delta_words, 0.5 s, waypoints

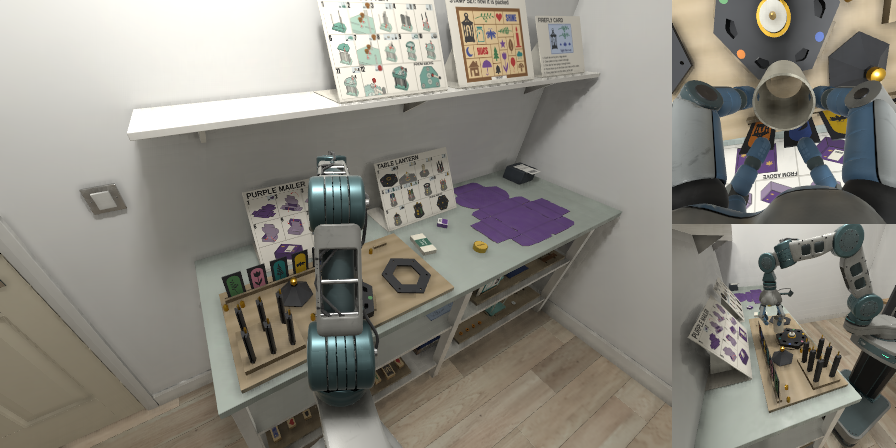R -14 581 691, 0 100 1, -88 0 48, 66, tips 0 -49 157, 49 0 157, 0 36 156, -37 0 156. Base. Camera 751, 0 58 81, 100 0 0

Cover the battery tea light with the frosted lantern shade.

R right 36 down 14 near 70 tipnear 1 close 5t500507499i488501498m500500500r501500500 B500500500
